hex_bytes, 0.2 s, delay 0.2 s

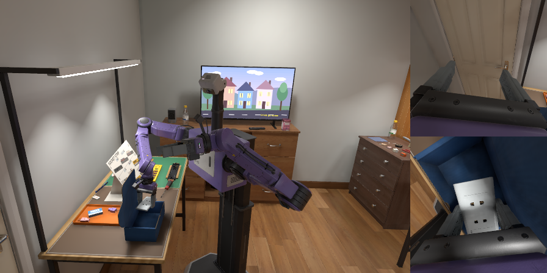R -301 784 1155, -4 99 -13, -96 0 28, 66. L -127 302 733, -93 7 -37, -34 30 89, 94. Base. Camera 1687, 1 32 95, 100 -2 0

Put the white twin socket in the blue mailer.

7F27FA9357FC7FE81A65F800800800800800800000800800800
